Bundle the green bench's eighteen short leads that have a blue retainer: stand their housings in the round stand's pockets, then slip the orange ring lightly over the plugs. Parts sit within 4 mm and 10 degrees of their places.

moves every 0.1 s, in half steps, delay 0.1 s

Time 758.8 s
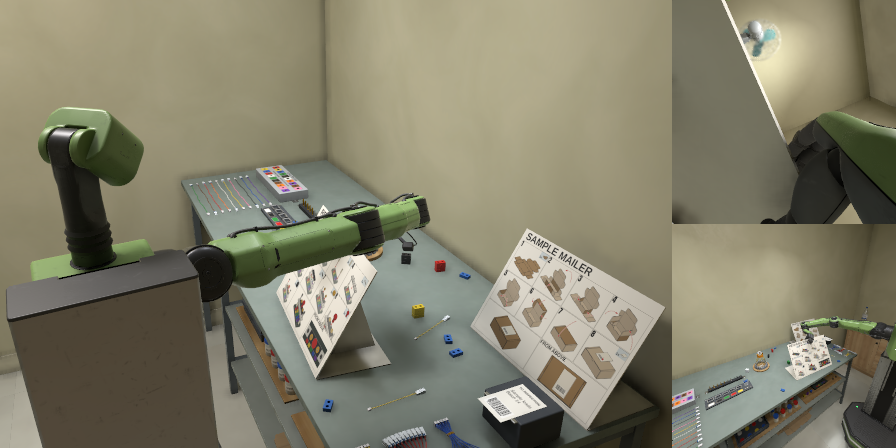C524 R501668597442571540419452466049t515510623i522576626m505572625r488571622e514629529

Rt500506501m499501500
hold
Rt500502500
hold
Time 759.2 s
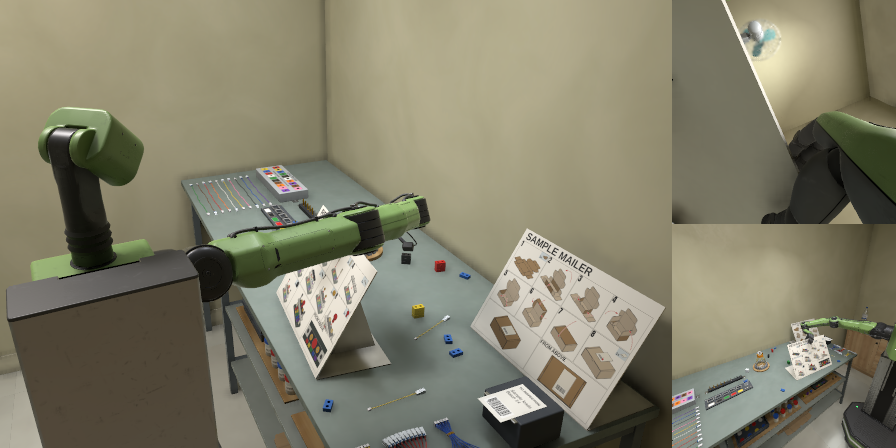C524 R501668597442571540419452466047t515515624i522578626m504577625r488578621e514629529

hold
R503494497
R508488493500498500500
R512482492
R514482491500498500500
R517478488500498500500
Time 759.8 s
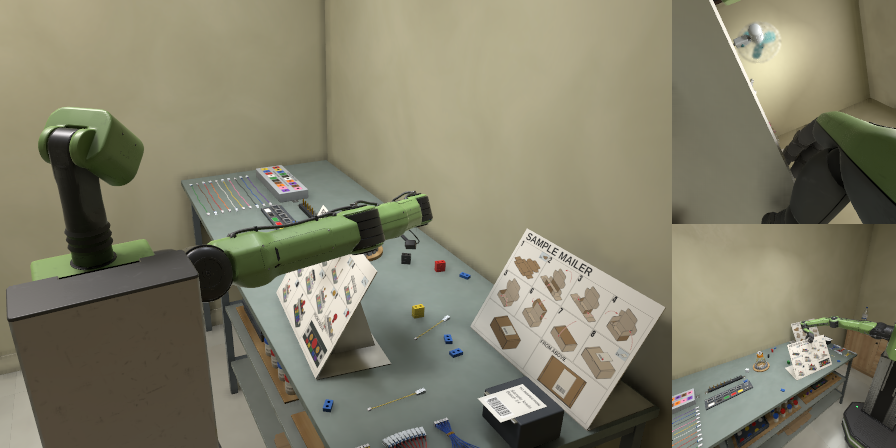C524 R503666596441571540419452466047t515516624i522578626m504577625r488578621e514628530

R523472486
R527466485492504501500
R524464484480510504500
R519470487468516506500
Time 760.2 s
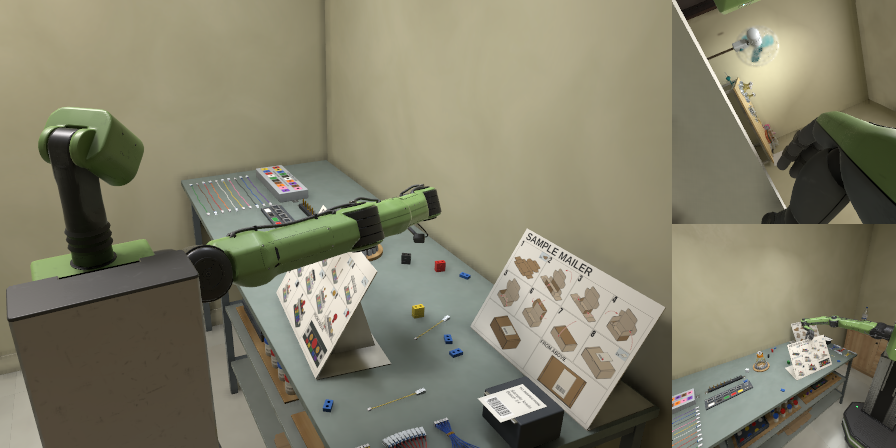C524 R507662593441571539419452466047t515516624i522578626m504577625r488578621e514627530

R516478491460520507500
R513480494458522508500
R513482496460522507500
R511484494466518507500
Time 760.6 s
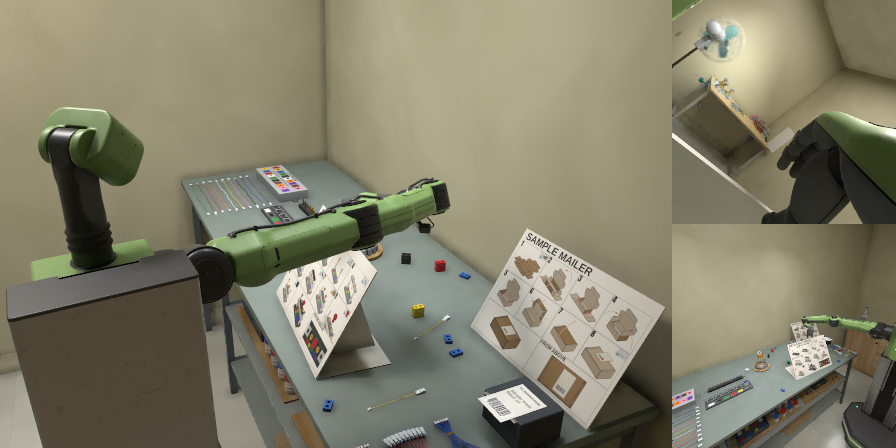C524 R511656590442576528419443489047t515516624i522578626m504577625r488578621e514626530

R509488495474514504500
R503494497486508503500
hold
hold
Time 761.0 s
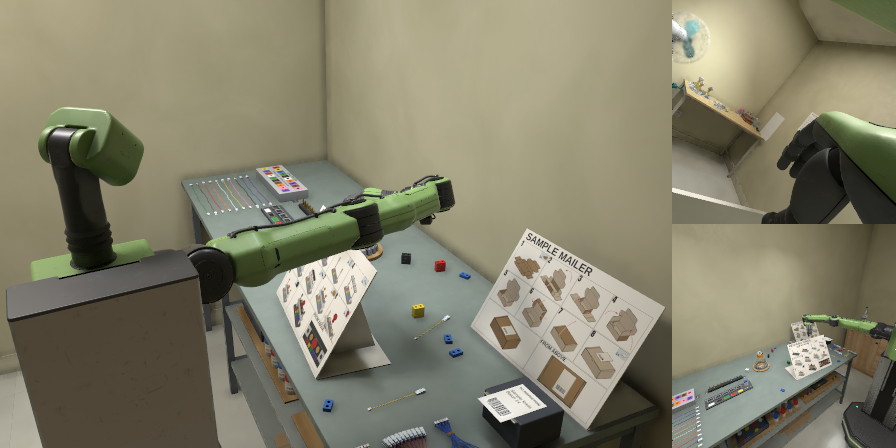C524 R513653589441579517422439512047t515516624i522578626m504577625r488578621e514626530

R500500500500500500500
hold
hold
hold
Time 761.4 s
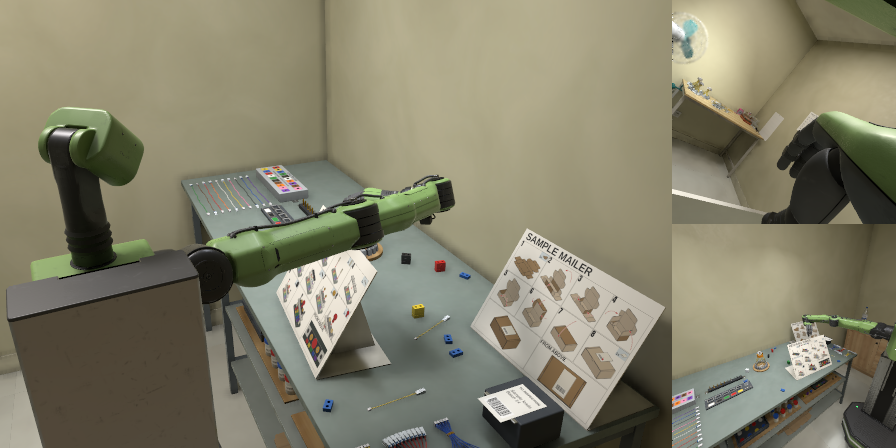C524 R513653589441579517422439513047t515516624i522578626m504577625r488578621e514626530

hold
hold
hold
hold
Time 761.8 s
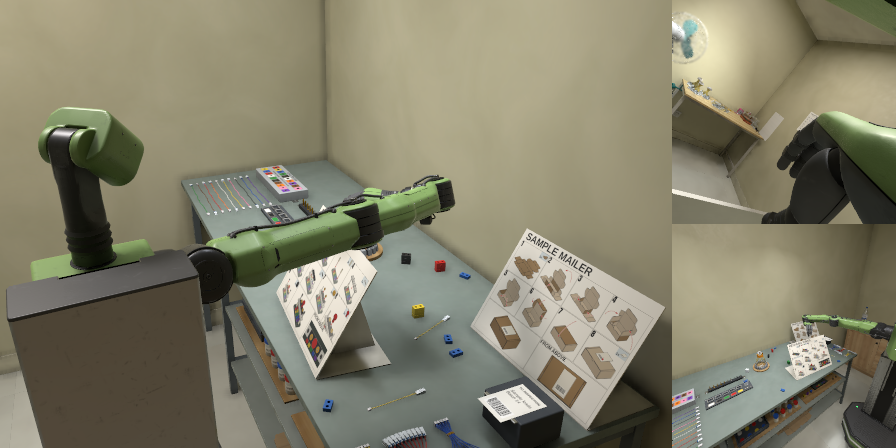C524 R513653589441579517422439513047t515516624i522578626m504577625r488578621e514626530

done
